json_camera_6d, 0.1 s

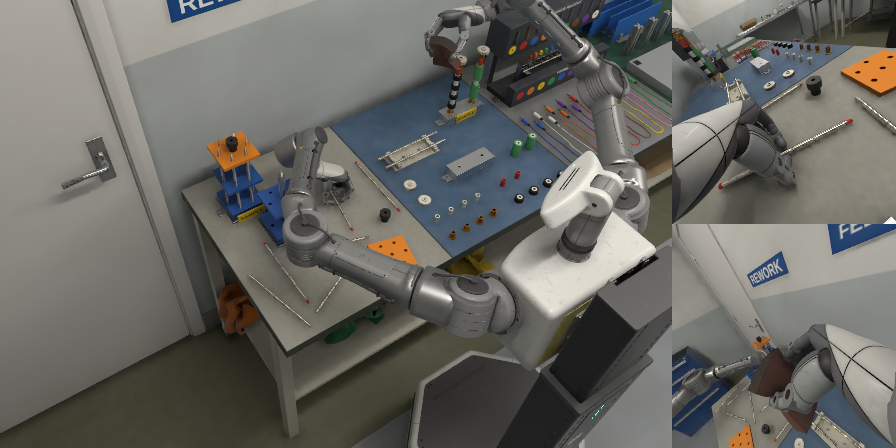R 268 -443 1585, -39 92 -5, -89 -36 28, 36, tips 13 19 135, 25 73 136, 7 71 136, -11 74 132. L 3 -63 1796, 7 76 64, -92 29 -24, 4, tips 17 -35 122, 19 -65 123, 7 -47 80, -11 -44 72. Base. Camera 1362, 1 -63 -78
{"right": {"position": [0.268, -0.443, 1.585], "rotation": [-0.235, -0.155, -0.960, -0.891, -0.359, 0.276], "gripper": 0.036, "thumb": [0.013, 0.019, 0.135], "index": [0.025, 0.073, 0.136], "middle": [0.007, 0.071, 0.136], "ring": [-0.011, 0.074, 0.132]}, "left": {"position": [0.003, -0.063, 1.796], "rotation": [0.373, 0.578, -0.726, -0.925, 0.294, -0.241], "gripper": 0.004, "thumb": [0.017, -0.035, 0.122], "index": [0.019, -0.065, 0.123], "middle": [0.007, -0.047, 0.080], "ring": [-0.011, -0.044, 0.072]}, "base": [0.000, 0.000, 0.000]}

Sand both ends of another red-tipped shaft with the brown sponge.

{"right": {"position": [0.267, -0.443, 1.585], "rotation": [-0.235, -0.155, -0.960, -0.891, -0.359, 0.276], "gripper": 0.022, "thumb": [0.015, 0.028, 0.135], "index": [0.025, 0.069, 0.135], "middle": [0.007, 0.068, 0.135], "ring": [-0.011, 0.072, 0.131]}, "left": {"position": [0.003, -0.058, 1.800], "rotation": [0.372, 0.575, -0.729, -0.925, 0.293, -0.242], "gripper": 0.000, "thumb": [0.018, -0.039, 0.122], "index": [0.020, -0.061, 0.123], "middle": [0.007, -0.047, 0.080], "ring": [-0.011, -0.044, 0.072]}, "base": [0.000, 0.000, 0.000]}
